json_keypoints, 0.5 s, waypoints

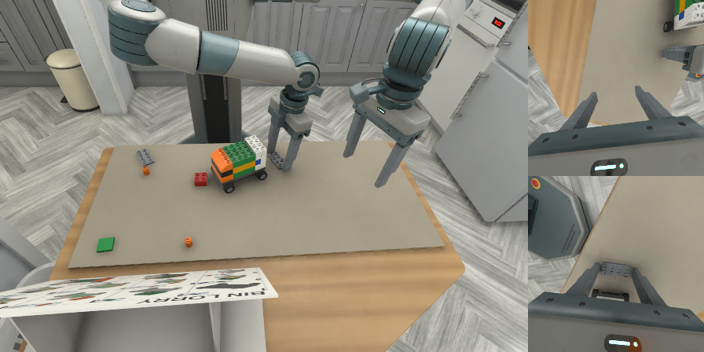R 483 211 23, 5 -11 -99, 91 42 0, 76. L 651 368 158, 0 0 -100, -90 -43 0, 90. Base. Camera 1064 92 594, -67 9 -74, 8 100 5
{"right": {"points": [476.7, 224.2, 142.5, 439.5, 190.4, 23.5, 526.1, 231.0, 23.3]}, "left": {"points": [651.0, 368.5, 277.6, 601.5, 344.9, 157.6, 700.5, 391.8, 157.6]}, "base": [0.0, 0.0, 0.000]}

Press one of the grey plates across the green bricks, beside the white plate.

{"right": {"points": [477.1, 223.7, 155.7, 439.9, 189.7, 36.8, 526.4, 230.3, 36.4]}, "left": {"points": [651.1, 368.7, 277.3, 601.5, 345.0, 157.4, 700.5, 392.0, 157.3]}}
